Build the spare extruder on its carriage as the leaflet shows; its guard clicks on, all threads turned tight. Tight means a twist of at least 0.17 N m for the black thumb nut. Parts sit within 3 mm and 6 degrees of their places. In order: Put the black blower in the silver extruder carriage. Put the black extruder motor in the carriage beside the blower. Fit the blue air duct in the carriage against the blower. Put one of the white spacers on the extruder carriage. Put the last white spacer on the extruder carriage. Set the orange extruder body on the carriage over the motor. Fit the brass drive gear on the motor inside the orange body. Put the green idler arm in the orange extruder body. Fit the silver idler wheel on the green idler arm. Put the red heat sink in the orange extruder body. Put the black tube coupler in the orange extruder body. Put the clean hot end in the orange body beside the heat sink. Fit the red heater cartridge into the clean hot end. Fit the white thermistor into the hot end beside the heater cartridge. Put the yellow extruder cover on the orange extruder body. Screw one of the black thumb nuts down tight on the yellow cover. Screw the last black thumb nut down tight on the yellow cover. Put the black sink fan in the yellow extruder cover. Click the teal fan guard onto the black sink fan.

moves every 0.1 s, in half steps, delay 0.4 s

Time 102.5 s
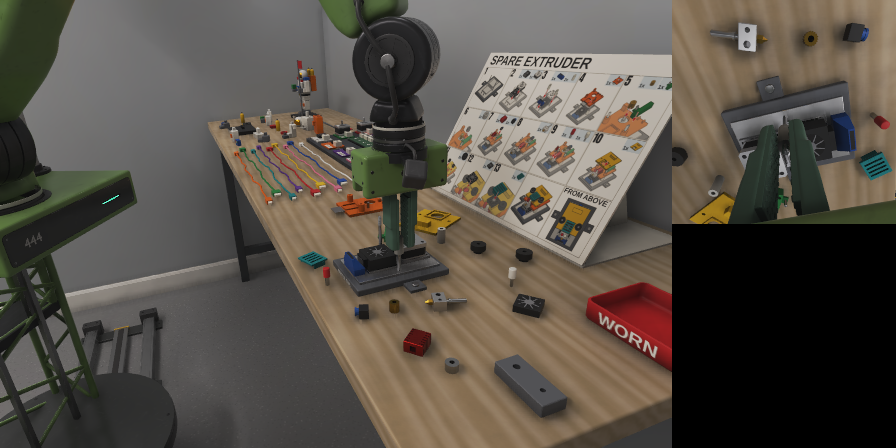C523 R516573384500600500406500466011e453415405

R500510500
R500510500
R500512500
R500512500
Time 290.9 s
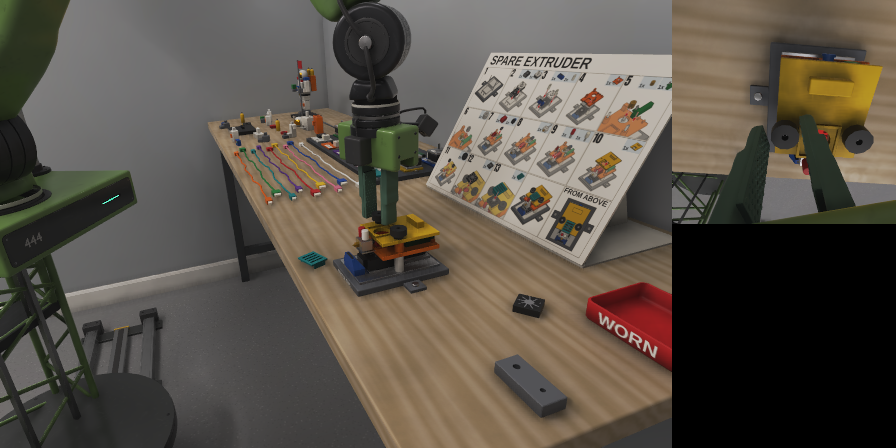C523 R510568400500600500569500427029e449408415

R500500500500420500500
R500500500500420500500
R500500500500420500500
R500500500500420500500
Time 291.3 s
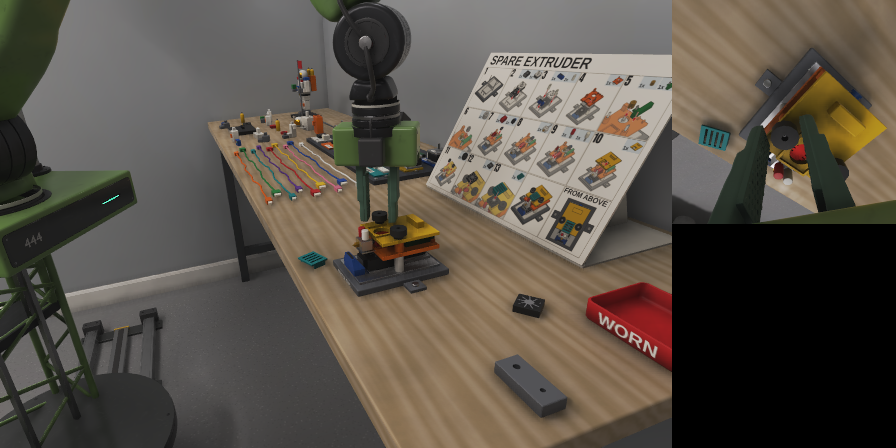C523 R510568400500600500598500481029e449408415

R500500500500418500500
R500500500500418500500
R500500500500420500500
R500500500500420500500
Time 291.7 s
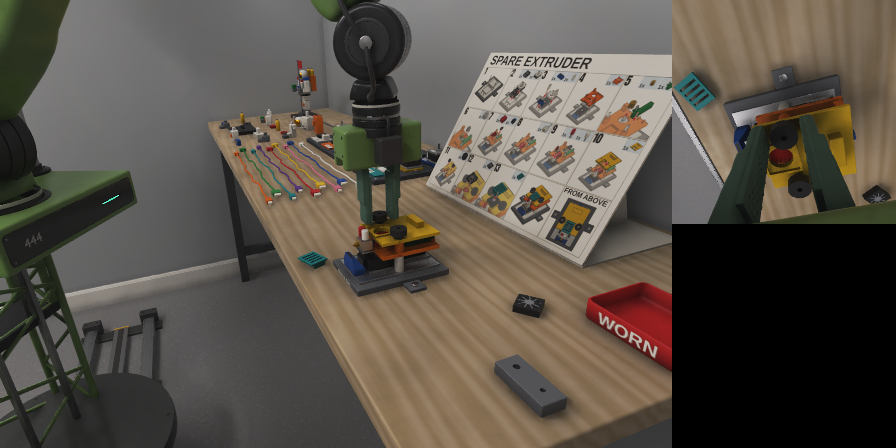C523 R510568399500600500591500541029e449408415

R500500500500420500500
R500500500500420500500
R500500500500420500500
R500500500500420500500
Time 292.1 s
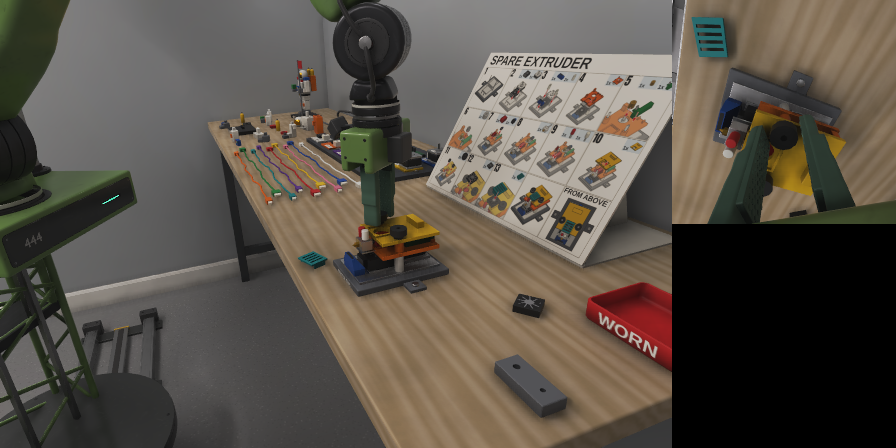C523 R510568400500600500550500587029e449408415

R501500502500420500500
R501500502500420500500
R500500500500420500500
R500500500500420500500
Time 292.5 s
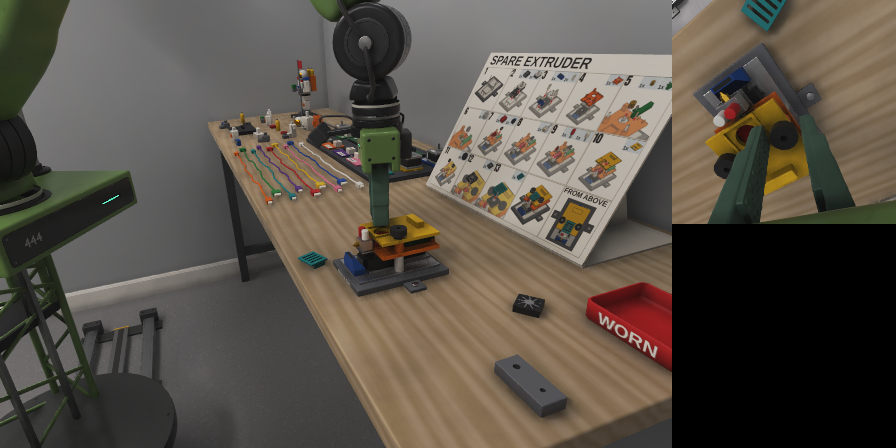C523 R510568400500600500490500600029e448408415

R500500500500420500500
R500500500500420500500
R500500500500420500500
R500500500500420500500
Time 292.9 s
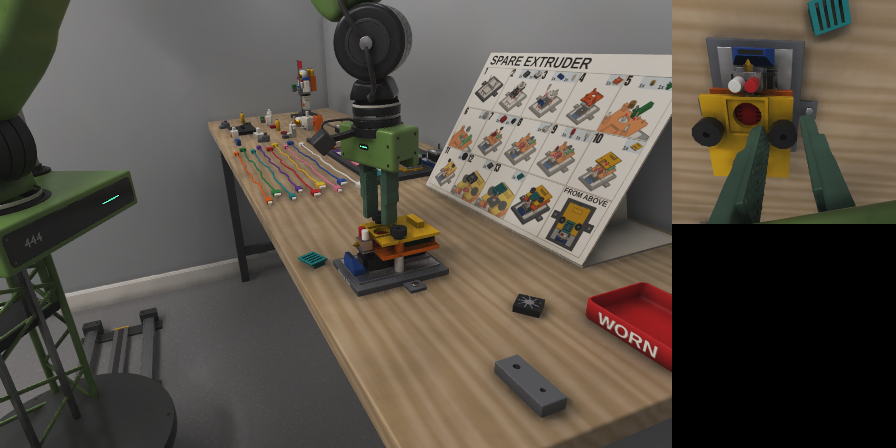C523 R510568400500600500435500576029e449408415

R498500501500420500500
R497500500500420500500
R500500500500418500500
R500500500500420500484
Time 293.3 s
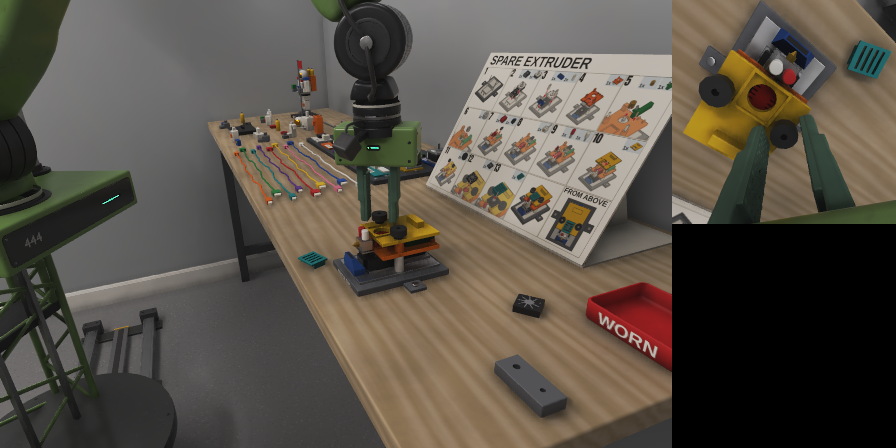C523 R511568400500600500403500524029e449408415

R500500500500464500500
R500500500500528500500
R502500499500568500500
R502498499500580500500
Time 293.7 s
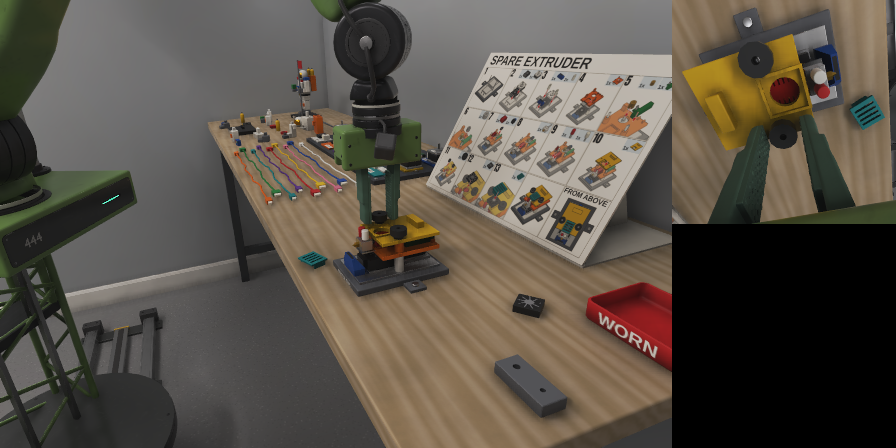C523 R510568400500600500407500462029e449408415

R502498499500582500500
R500498500500582500490
R500498500500582500500
R500498500500580500500
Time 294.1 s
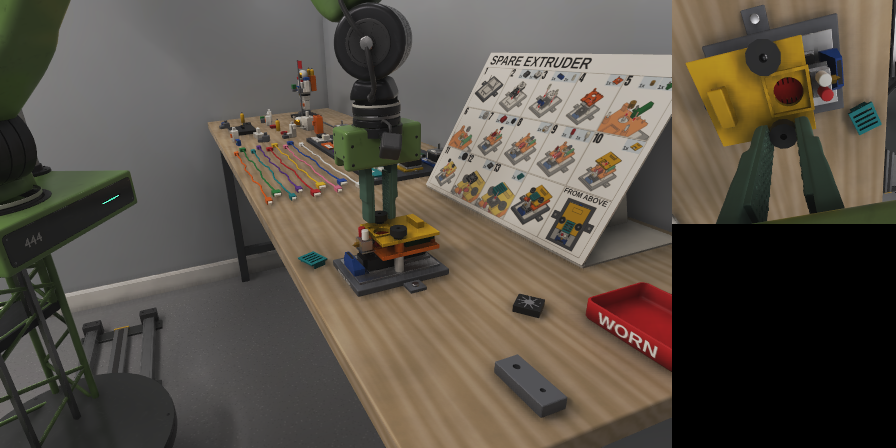C523 R510568400500600500405500470021e449408415

R499498498500580500500
R499498498500580500500
R499498498500580500500
R499498498500580500500
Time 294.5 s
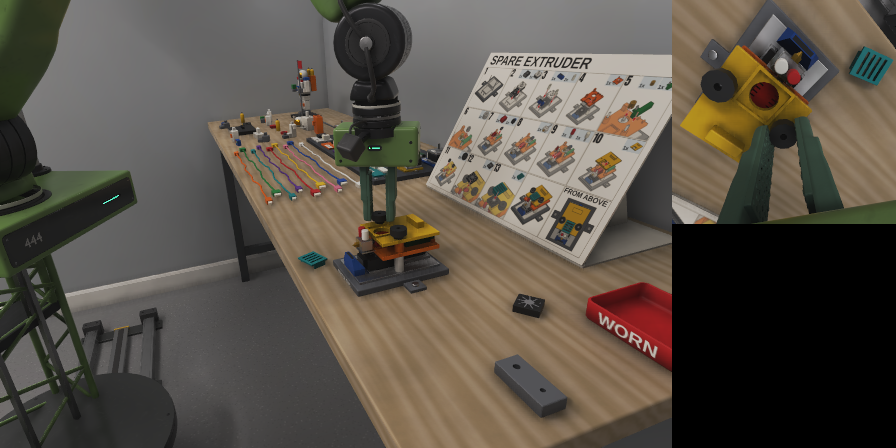C523 R511568400500600500405500531021e449408415

R499498498500580500500
R497498500500582500500
R497498500500582500500
R497498500501580502500
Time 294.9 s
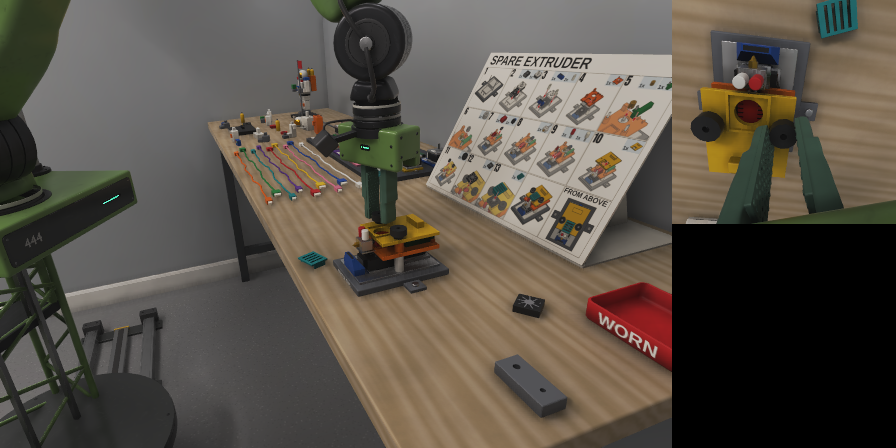C523 R511568400500600500441500580021e449408415

R497498500501580502500
R497498500501580502500
R498498501500580500500
R498498501500580500500
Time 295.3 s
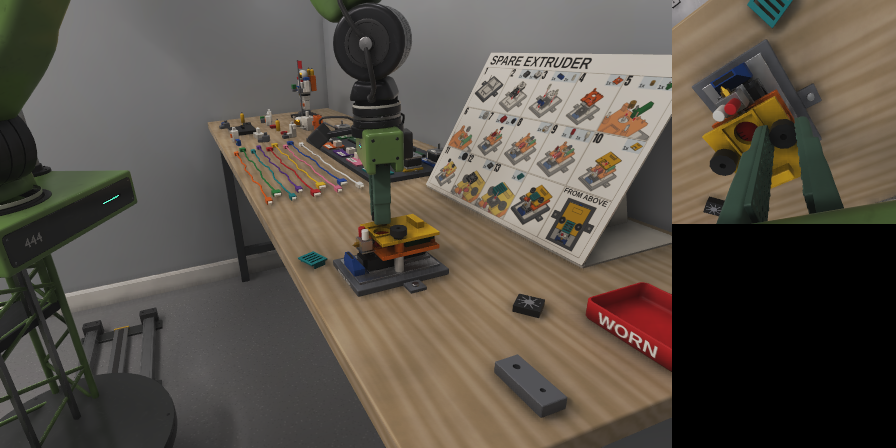C523 R511568399501600500499500600021e449408415

R498498501501580502500
R498498501501580502500
R498498501500580500500
R498498501500580500500
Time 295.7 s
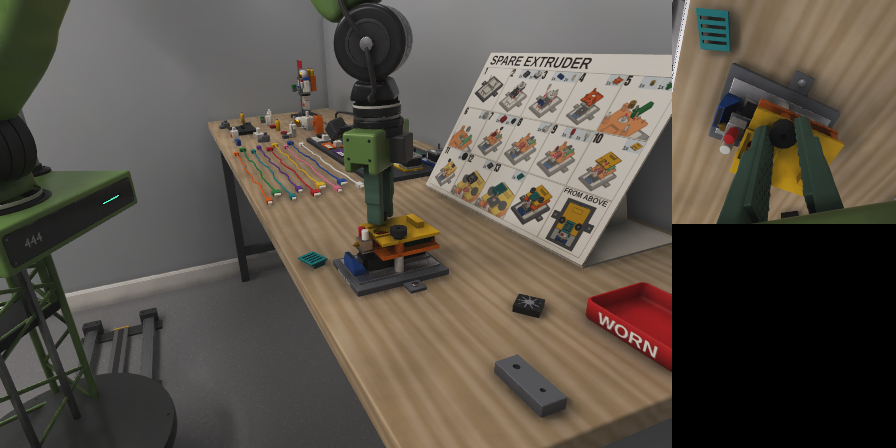C523 R511568399500600500557500582021e449408415

R498498501500580500500
R500498503500582500500
R500498503500570500500
R500498503500546500500
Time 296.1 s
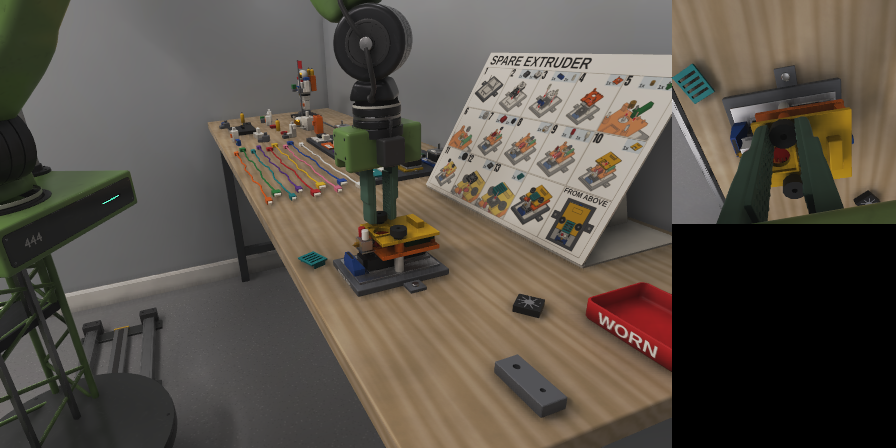C523 R511568399500600500594500534021e449408415

R500498503500532500500
R500498503500528500500
R500498503500528500500
R500500500500492500500
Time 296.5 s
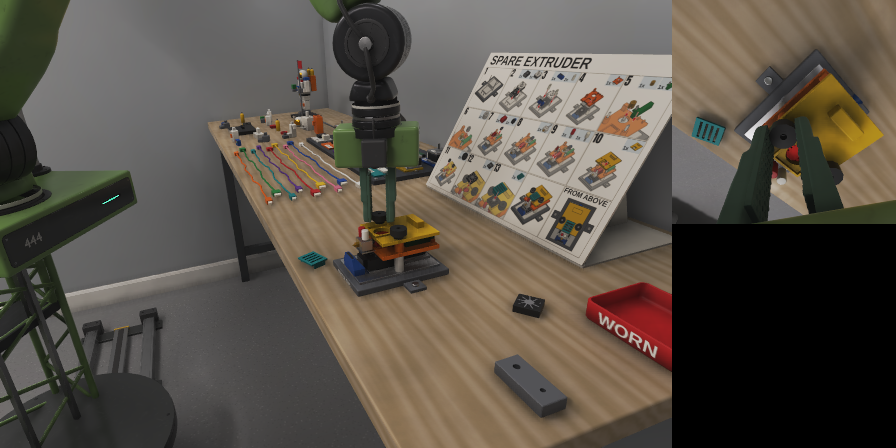C523 R510568399500600500597500477021e449408415

hold
hold
hold
hold
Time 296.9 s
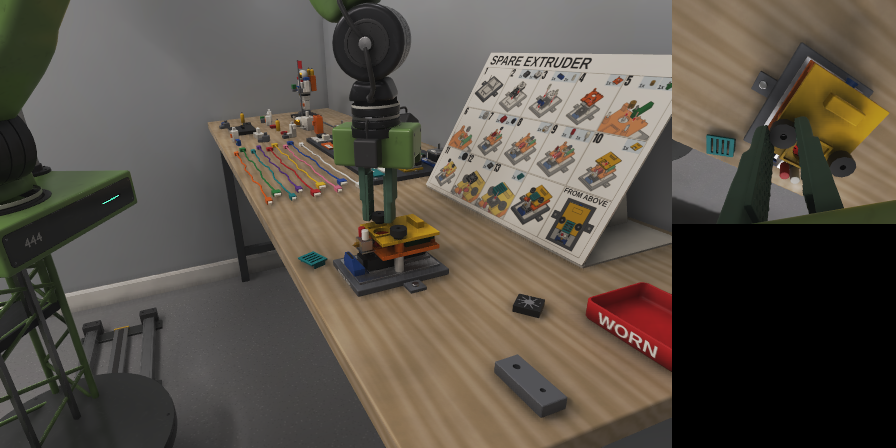C523 R510568399500600500590500457021e449408415

R500500500500526500500
R500500500500554500500
R500500500500566500500
R500500500500564500500
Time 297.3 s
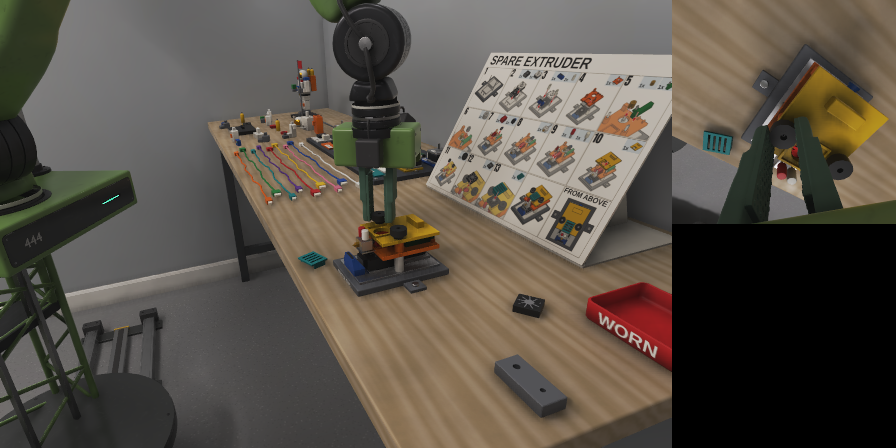C523 R510568399500600500594500465021e449408415

R500500500500540500500
R500500500500516500510
R500500500500506500508
hold
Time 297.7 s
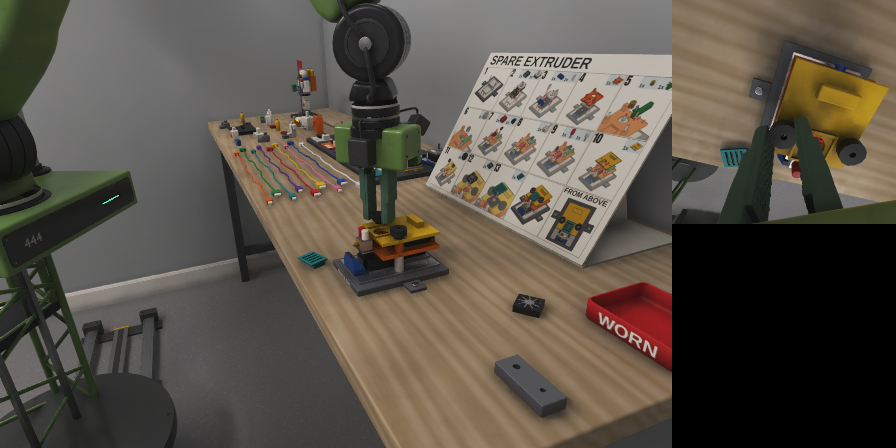C523 R510568399500600500574500433021e449408415

hold
R500496500
R500482500
R502468499
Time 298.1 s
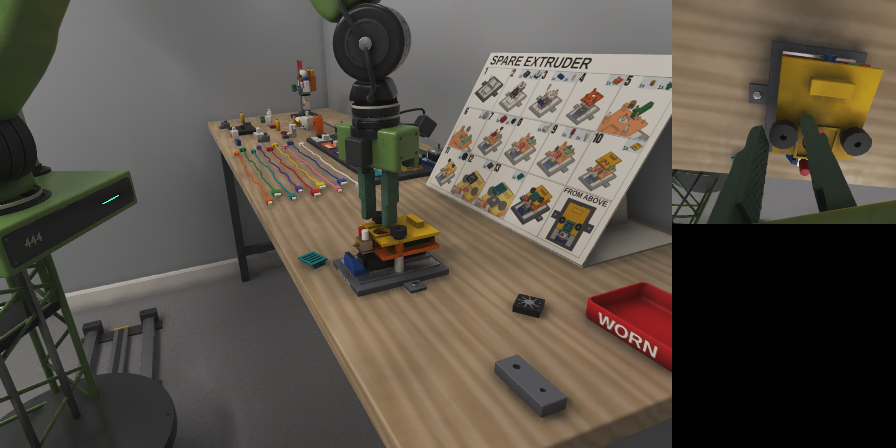C523 R510568399500600500566500425029e449408415

R508464491500498500500
R518470481500496500511
R540482461500490500500
R563492441500486500500
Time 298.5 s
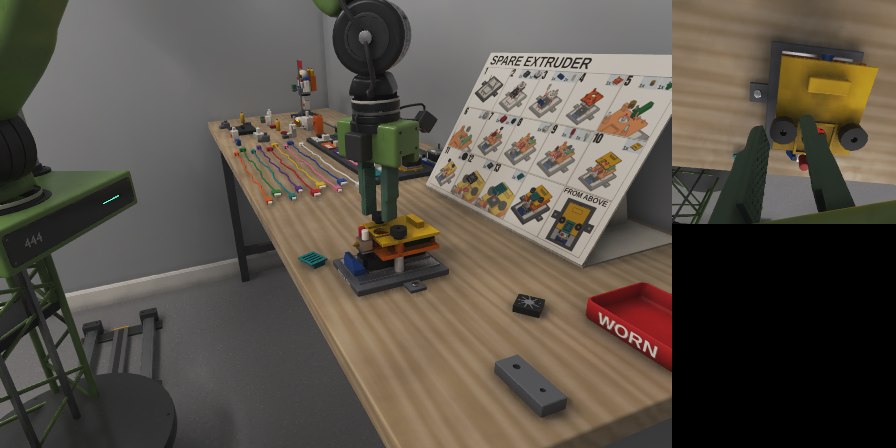C523 R510565399500600500566500424029e448407416

R576508425500486500500
R580516420500486500500
R581524421500484500500
R579532423500484500500
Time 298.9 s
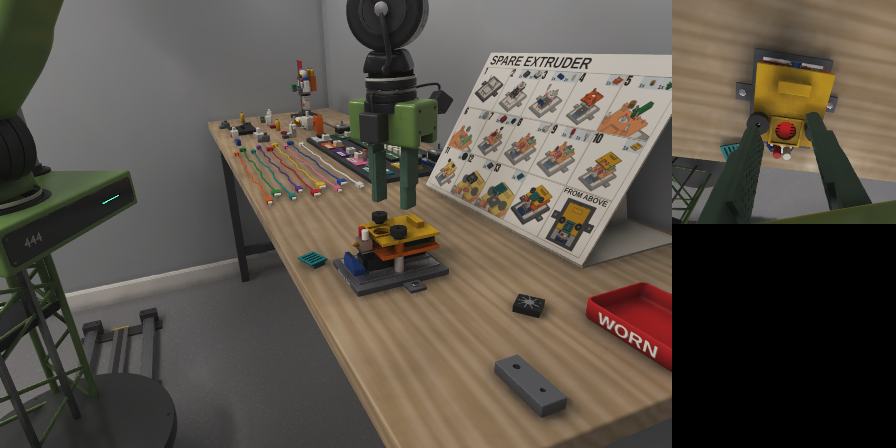C523 R517560393500600500570500428040e446406414

R574540426499484498500
R569548433499486498500
R553552448499490498500
R537552466499492498500
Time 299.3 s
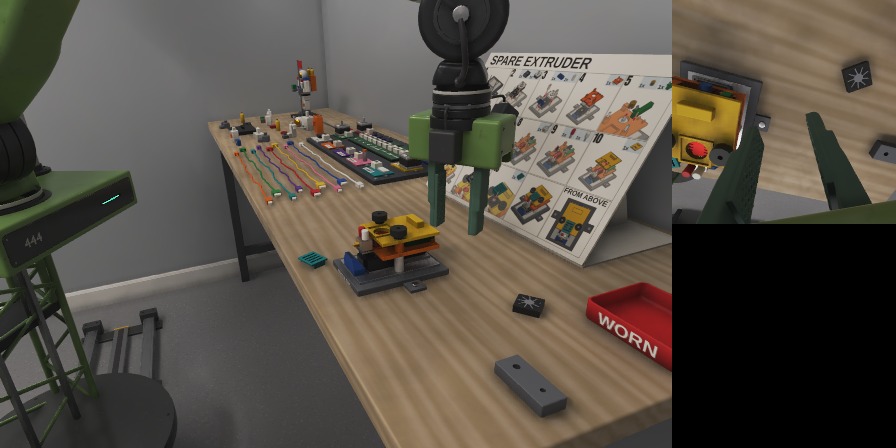C523 R535564375500600500578500437040e455417404

R519542482
R507532492
R500514497
R500504500500500500500
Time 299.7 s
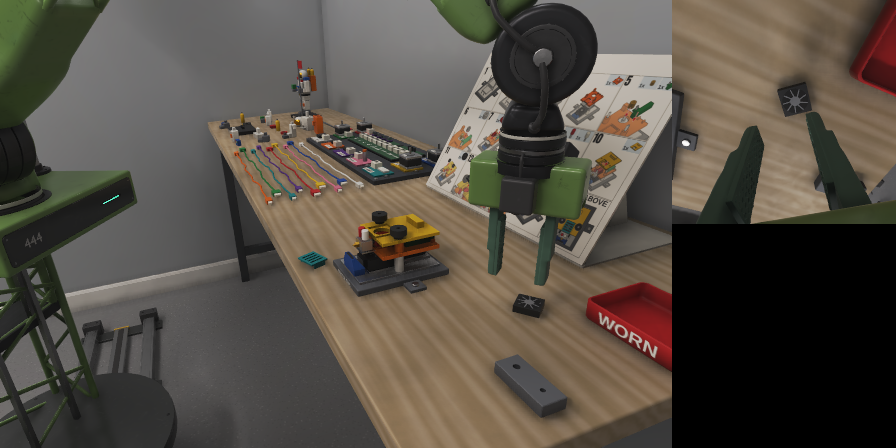C523 R548574362500600500583500444040e466433394

hold
hold
R500510500
R500518497
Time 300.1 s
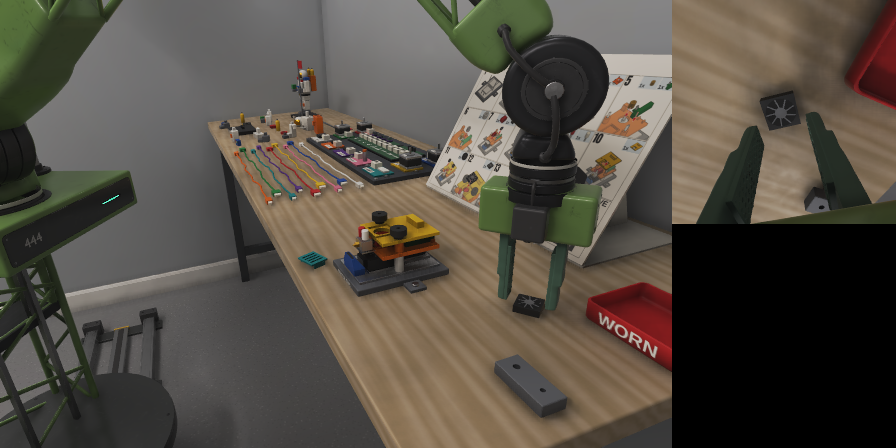C523 R550580361500600500584500445040e470439392

R500520497
R499514498
R500508500
hold
R500500500502502499485
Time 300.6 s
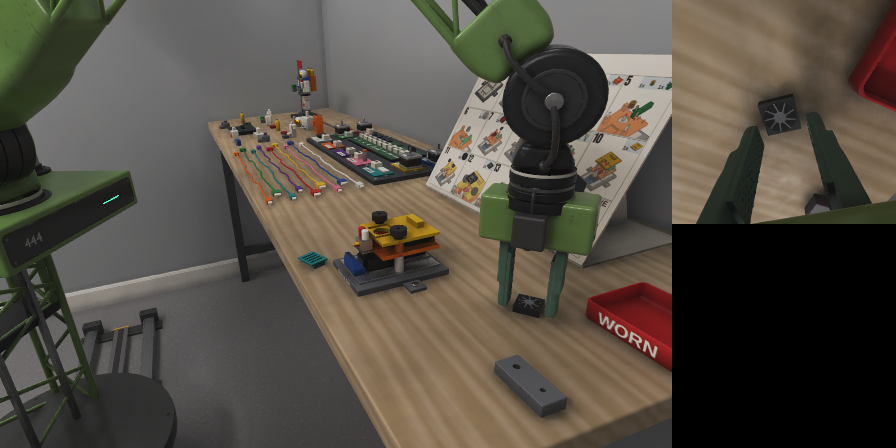C523 R550582360500600500584500445040e470440392

hold
R500500500500500500500
hold
hold
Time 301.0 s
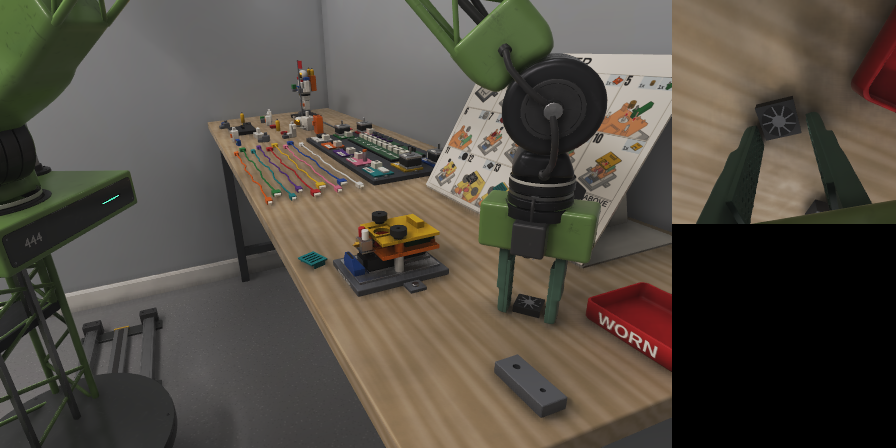C523 R550584360500600500584500445040e471441391

hold
R494482505500502500500
R483464511500508500500
R464446526503516500500
R447438539504524502500
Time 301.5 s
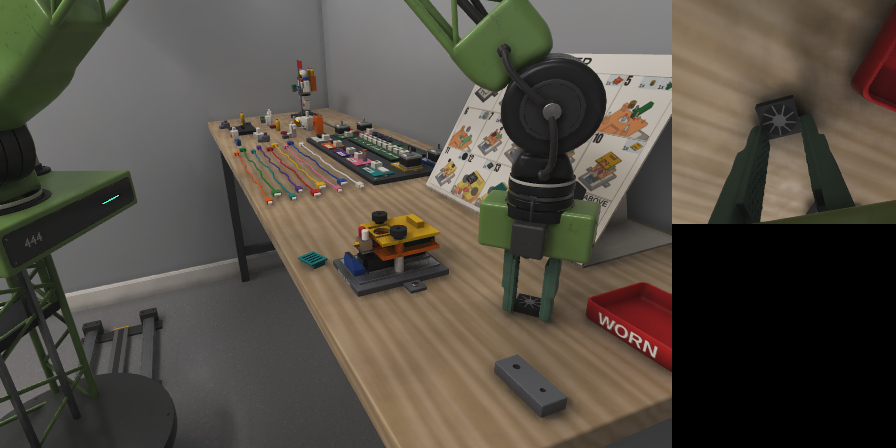C523 R550584360500600500583500445029e471441391

R431432549503530500500
R424434555504532499500
R420440560506534501500
R417444563506536501500
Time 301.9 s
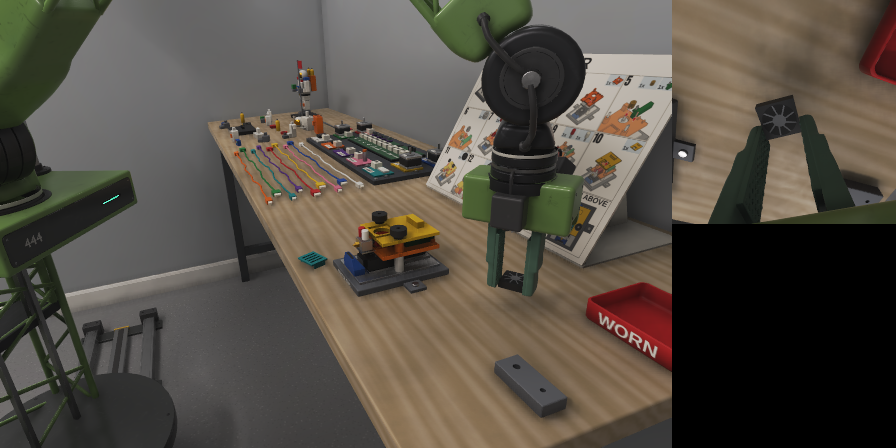C523 R544575364500600501578500438029e467434393

R417452563506536501500
R419464559506534501500
R433486550504530502500
R447508539503524500500
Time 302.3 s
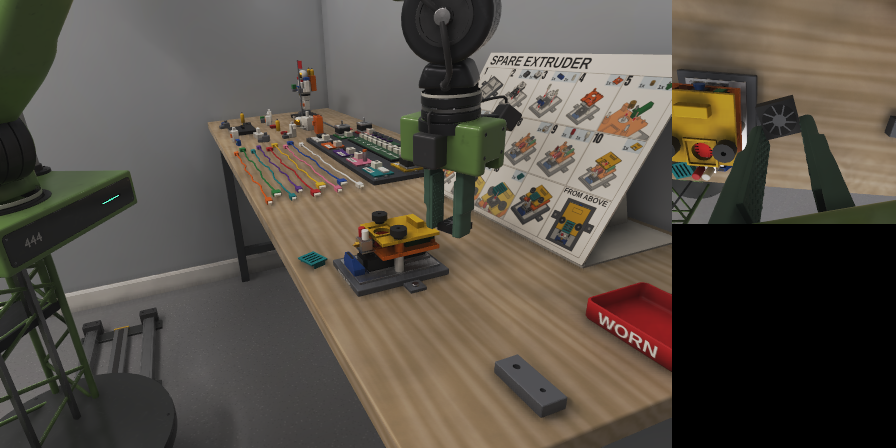C523 R527561377502600504560502420029e453416401

R467534523503516500500
R486552511
R498550504
R500534500
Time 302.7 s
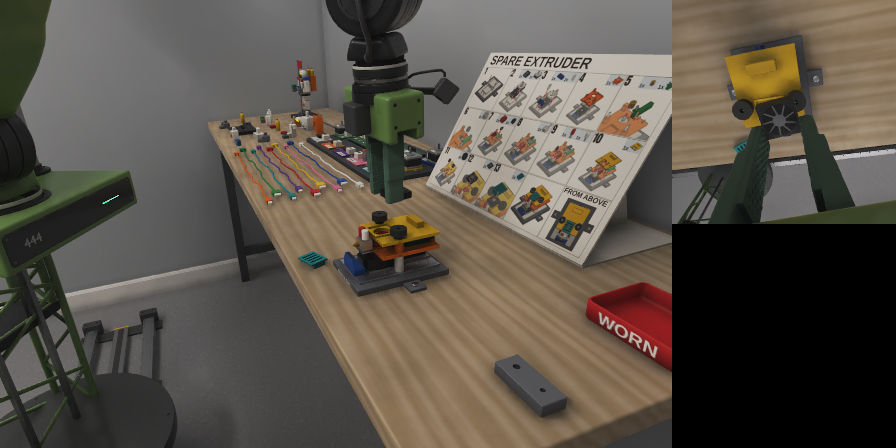C523 R511555389503600506539504408029e440403408

R499514498
hold
R500500500
hold
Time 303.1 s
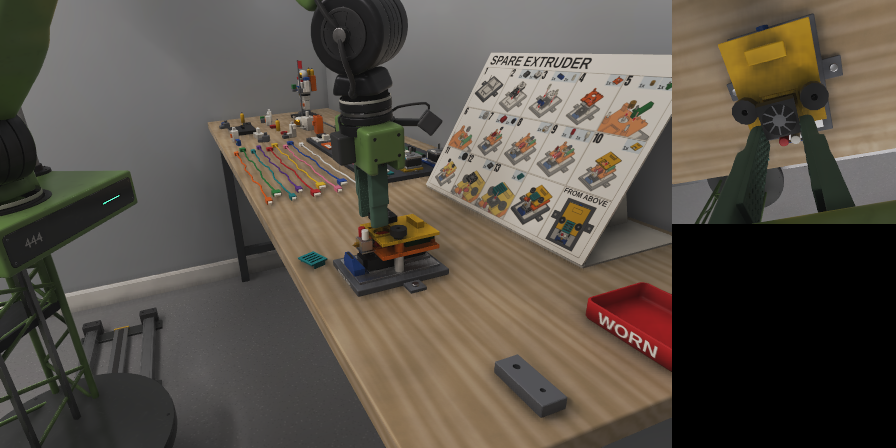C523 R508565391503600507534505406029e443406408

hold
R500504500500502500500
R500508500
R500508500
hold
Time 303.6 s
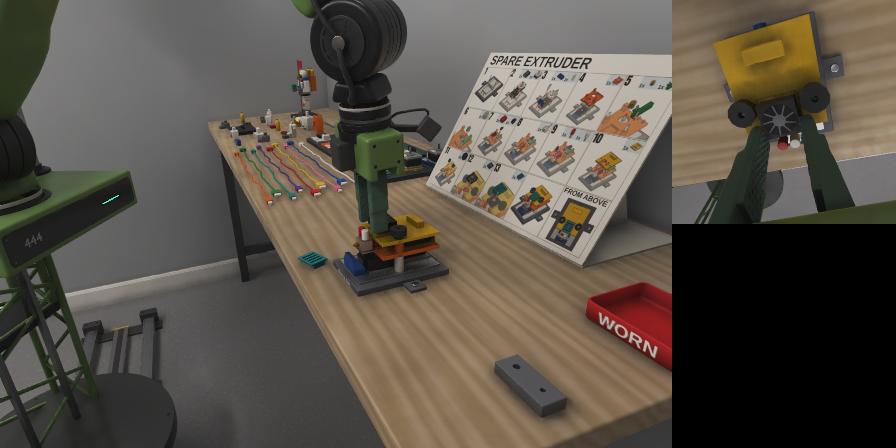C523 R508566391504600507534505406029e445407407

R498500497
R496502495
R498502497494500502500
R500504497488500504500
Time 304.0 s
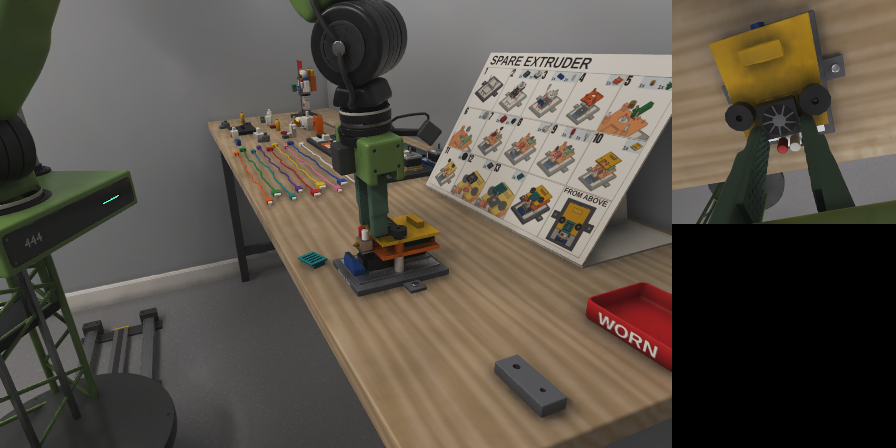C523 R508567391504600507533505406029e445407407

R500504500491500505500
R500504500495500504500
hold
hold
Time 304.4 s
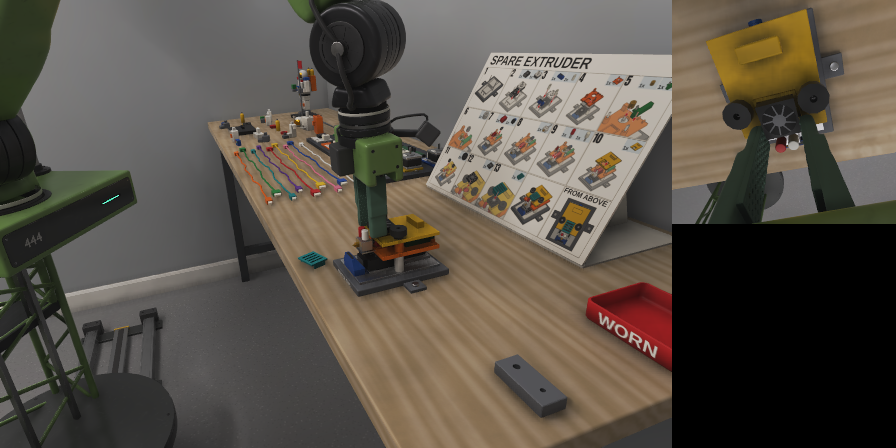C523 R507568390503600505533504406029e446407407

R500500500500500500500
hold
hold
hold
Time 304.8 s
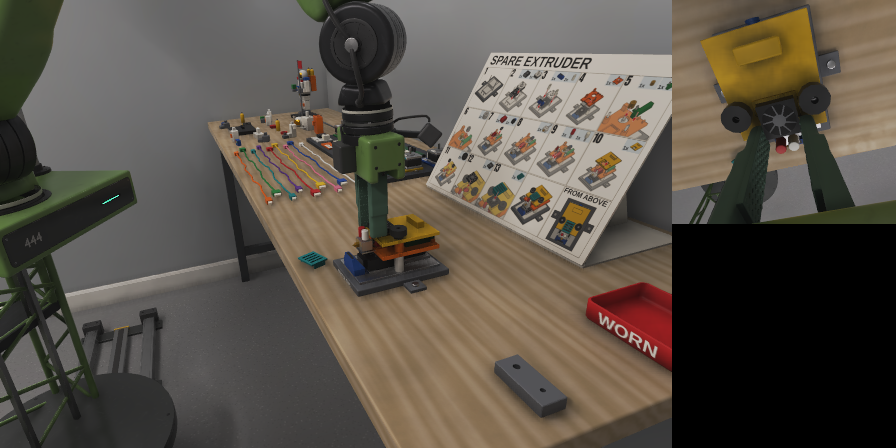C523 R507568390501600500533500406029e447408409

R500500500500500500510
R500500500500500500505
hold
R500488500
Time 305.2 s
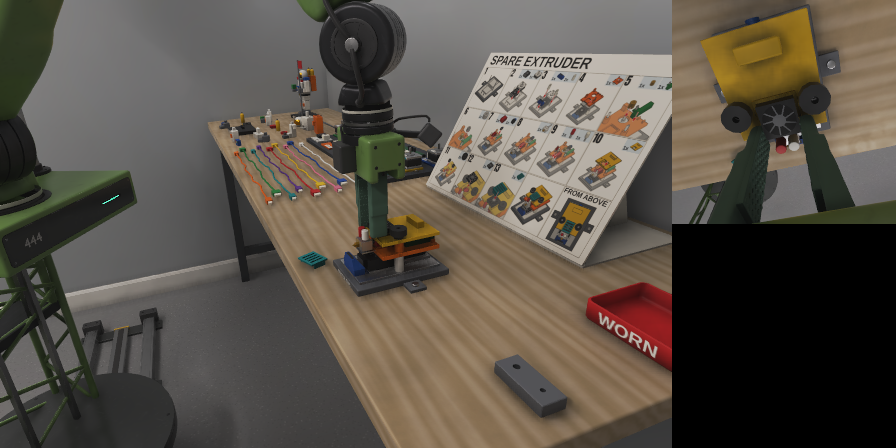C523 R507568390501600500533500406029e447408409

R500468500
R498458501
R494464505500498500512
R474480513500486500500
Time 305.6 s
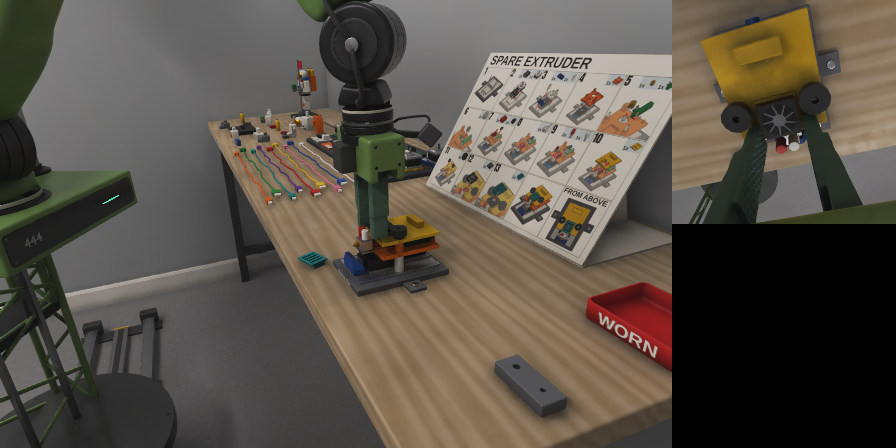C523 R507568390500600500533500406034e447408409

R447502524500476500500
R427532534500468500500
R415552541500462500500
R426564535500466500500
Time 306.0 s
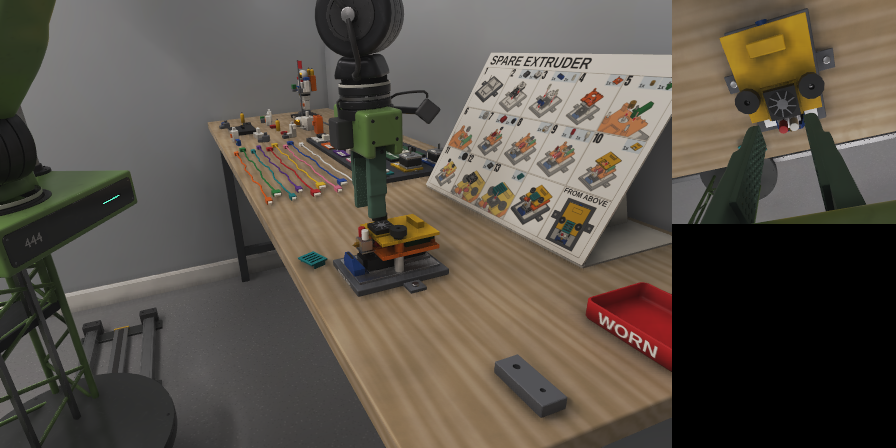C523 R506560391501600500535500406041e442403411

R449568525500476503500
R473558514500486503500
R491544505
R497524500
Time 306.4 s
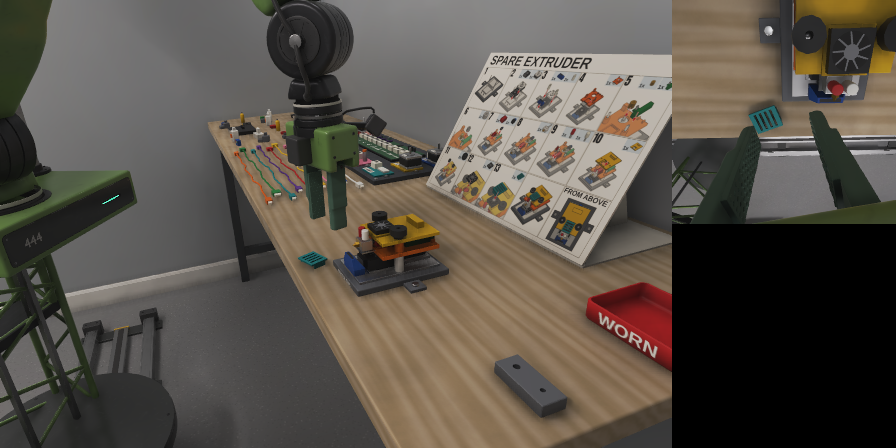C523 R490568399501600500558499418046e439401413

hold
hold
hold
R501508502
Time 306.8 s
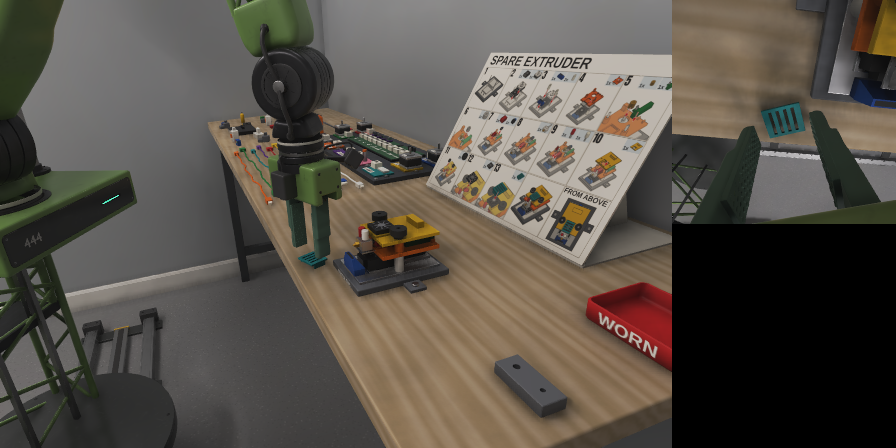C523 R484579401500600500565500424046e446407412

R501516502
R503518500
R502514499
hold
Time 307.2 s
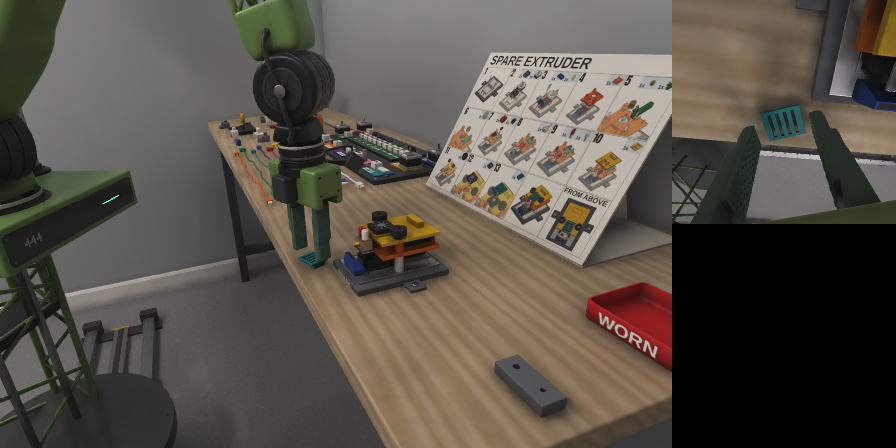C523 R484580401500600500565500424046e447407412

hold
R498500501500500500484
hold
hold
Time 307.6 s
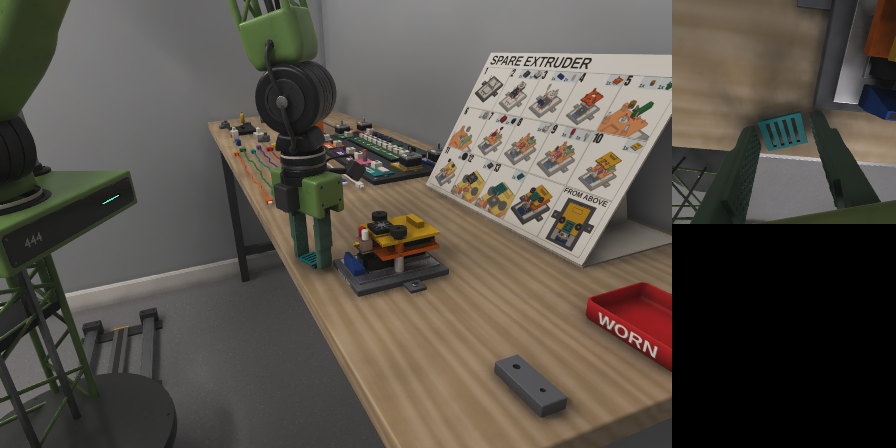C523 R485583401500600500565500424046e450410411

hold
hold
hold
hold
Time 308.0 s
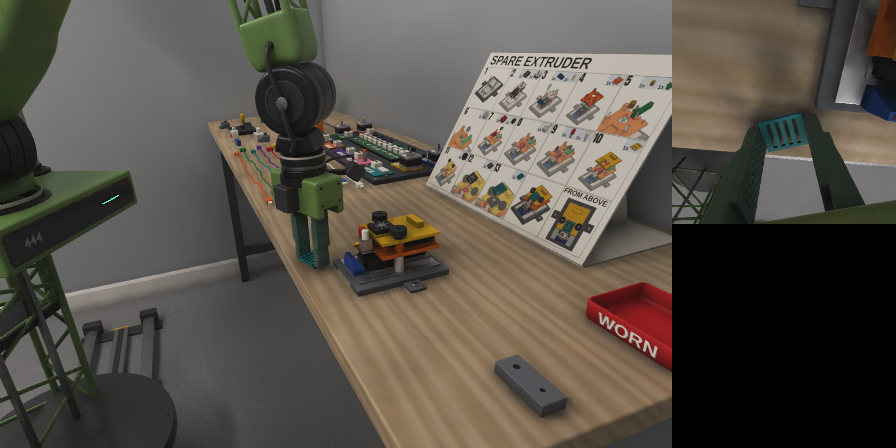C523 R485583401500600500565500424036e450410411

hold
R500480500
R500460500
R502444499500498500500
R508438497500492500500
R524436491501468502500
R542442485501442502500
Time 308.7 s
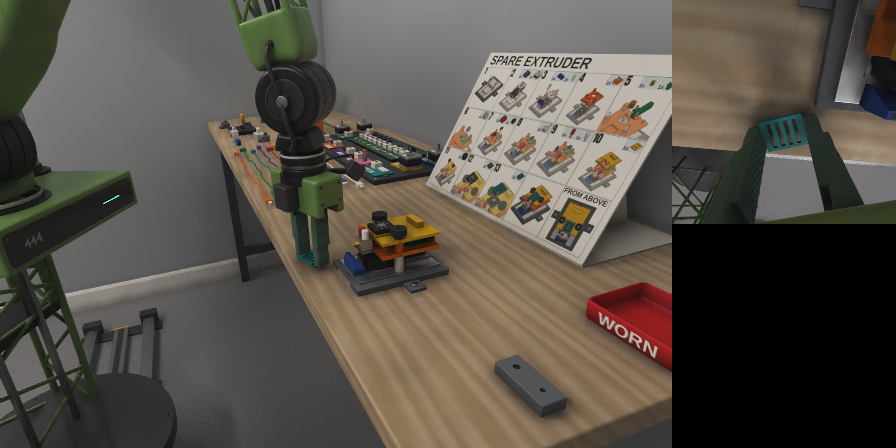C523 R485582401500600500565500424035e449409412

R554458481502430503500
R557470478502426503500
R558482477501424502500
R557488478500426503500
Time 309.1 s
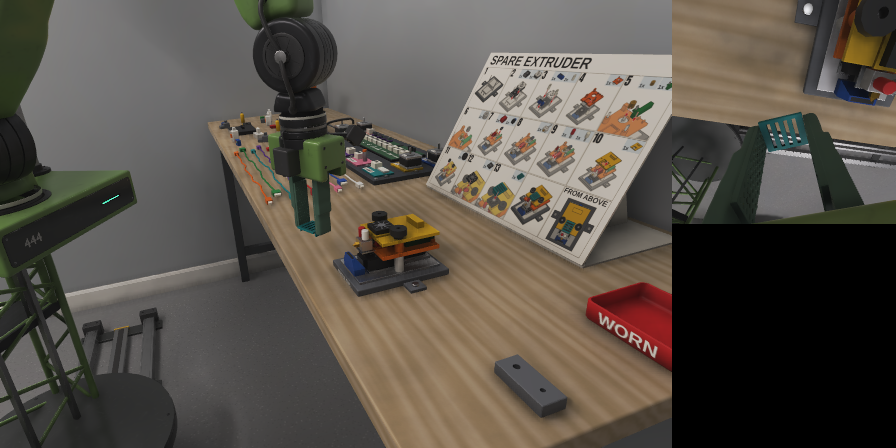C523 R487568400500600500573500432035e439401414

R555498480500428503500
R552508482500434503500
R536518487498452501500
R519520492500472500500
